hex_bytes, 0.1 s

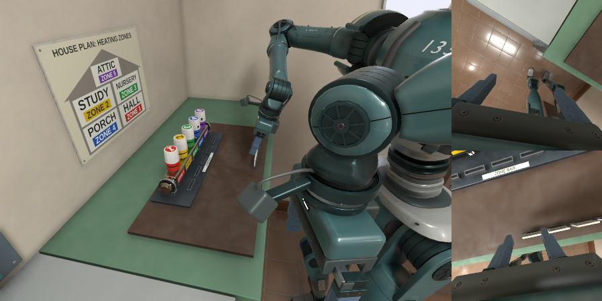R 98 425 683, -27 96 5, 22 1 98, 52. L 107 284 175, 0 100 0, -7 0 100, 110. Base. Camera 520, 0 54 84, 100 0 0

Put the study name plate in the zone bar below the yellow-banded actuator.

7DC80A842800800800870800800800800800800000800800800
